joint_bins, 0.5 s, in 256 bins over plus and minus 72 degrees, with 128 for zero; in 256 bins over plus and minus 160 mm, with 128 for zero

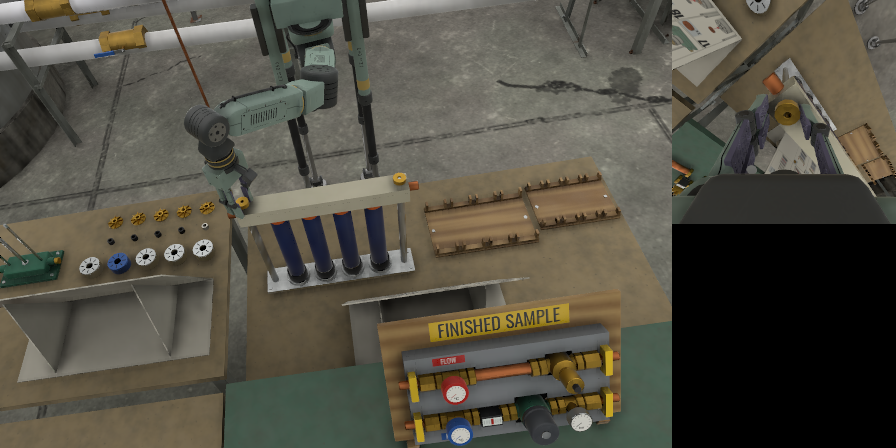R joints -7 110 77 52 -98 -112 79, 809 -220 1059, 1 1 -100, -79 61 0, 39. Torso joints 614. Base. Camera 1644 56 2007, -61 -5 -79, 10 99 -13

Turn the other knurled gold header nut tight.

127 130 132 129 123 130 24 84 128 128 128 128
